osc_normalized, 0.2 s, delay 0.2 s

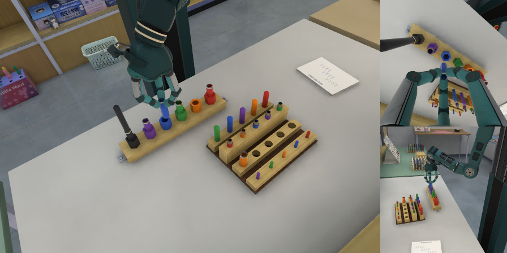R 334 -250 138, 0 0 -100, 2 100 0, 11, tips 0 -13 152, 12 7 152, -13 7 152. Camera 746 -411 546, -56 31 -77, 59 80 -11

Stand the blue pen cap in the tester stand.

[-0.003, -0.003, -0.023, -0.002, 0.004, -0.002, 1.00, 0.000, 0.000, 0.000, 0.000, 0.000, 0.000, 0.000, 0.000, 0.000]
